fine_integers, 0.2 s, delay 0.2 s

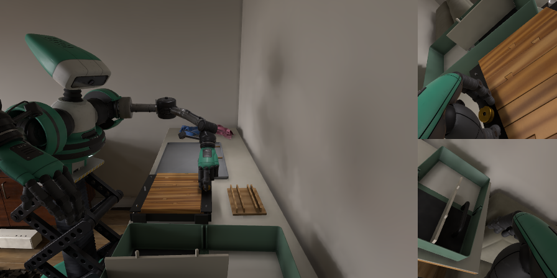R 401 -525 296, -1 0 -100, 100 -1 -1, 96, tips 15 -12 123, 21 106 124, 4 106 125, -13 107 122, -28 104 102. L 596 -31 112, 1 0 -100, -18 98 0, 33, tips 14 -25 124, 24 -70 125, 6 -75 127, -10 -41 66, -21 -39 60. Base. Camera 767 -883 566, -17 94 -30, 98 18 0
40106,-52500,29561,-22333,-22001,41,9600,1499,-1209,12305,2110,10569,12422,397,10635,12531,-1252,10671,12162,-2813,10438,10222,59609,-3120,11178,-2779,31190,-45,3252,1441,-2484,12416,2405,-7005,12514,567,-7466,12665,-986,-4060,6593,-2140,-3872,5961,0,0,0

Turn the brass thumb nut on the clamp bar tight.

40048,-52352,29703,-22353,-22016,52,9600,1492,-1200,12307,2112,10562,12425,393,10631,12533,-1256,10666,12164,-2815,10434,10224,59701,-5491,11156,-2730,31239,-38,2855,1414,-2548,12367,2405,-6925,12492,606,-6702,12471,-990,-4065,6594,-2115,-3865,5962,-33,31,6
